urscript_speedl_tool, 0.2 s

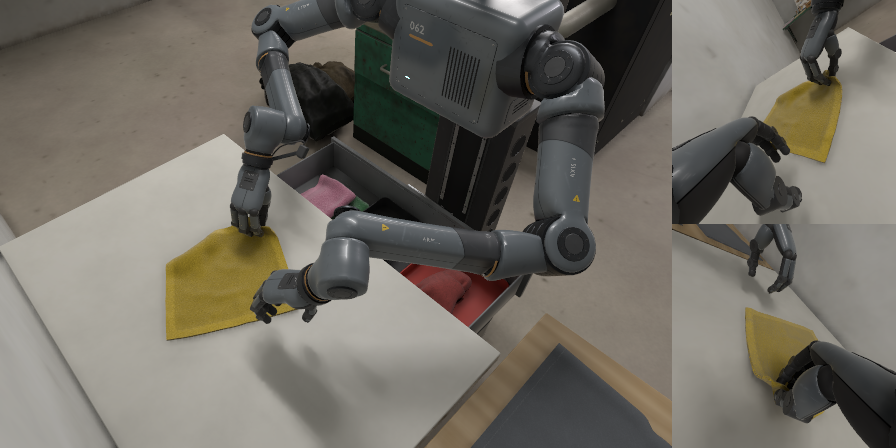R -170 795 715, 1 100 0, -36 0 -93, 1, tips 19 43 120, 25 62 124, 6 60 124, -13 56 121. L -84 755 474, -1 100 1, 93 2 -36, 46, tips 17 -15 123, 26 -78 124, 6 -78 124, -15 -78 121. Base. Camera 953, 0 74 67, 100 0 0

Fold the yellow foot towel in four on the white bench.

speedl(in_tool([0.000, 0.000, 0.000, 0.00, 0.00, 0.00]), a=5) # right
rq_move(255) # right
set_thumb([0.000, 0.000, 0.000]) # right
set_index([0.000, 0.000, 0.000]) # right
set_middle([0.000, 0.000, 0.000]) # right
set_ring([0.000, 0.000, 0.000]) # right
speedl(in_tool([0.109, -0.100, 0.047, 0.01, 0.01, 0.19]), a=5) # left
rq_move(132) # left
set_thumb([0.000, 0.000, 0.000]) # left
set_index([0.000, 0.000, 0.000]) # left
set_middle([0.000, 0.000, 0.000]) # left
set_ring([0.000, 0.000, 0.000]) # left
set_base([0.000, 0.000, 0.00])
